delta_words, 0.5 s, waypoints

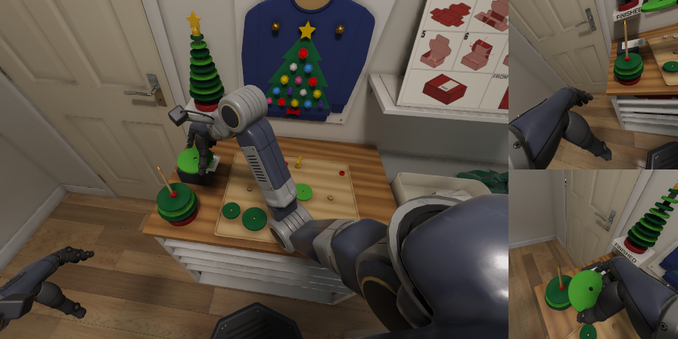R -154 398 374, -34 92 -18, -46 1 89, 60, tips 15 -3 124, 15 100 125, 7 45 63, -10 42 56, -22 42 51. L -363 489 99, 24 97 9, 37 0 -93, 96, tips 15 12 123, 21 -106 124, 4 -106 125, -13 -107 122, -28 -104 102. Base. Head -22 50. Camera 656, 0 77 64, 100 0 0

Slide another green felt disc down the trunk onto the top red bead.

R left 36 up 6 near 4 tipaway 0 close 15t500514501i500486503m500500501r500500500l500500500 L right 0 tipaway 0 B500500500
